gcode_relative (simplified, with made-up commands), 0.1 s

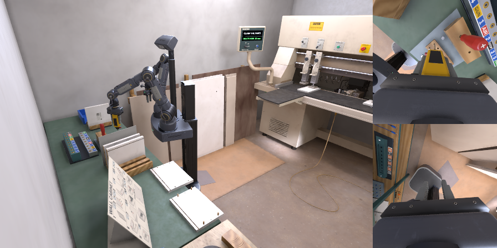R 152 -416 157, 0 0 -100, -71 -71 0, 34. L 474 142 208, 1 -1 -100, 90 -44 1, 42. Base. Camera 386 1820 946, -25 -87 -43, -96 28 -1

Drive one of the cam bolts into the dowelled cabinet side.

T2 G91 G1 X0.0 Y0.0 Z0.0 A0.0 B0.0 C0.0 S31.9
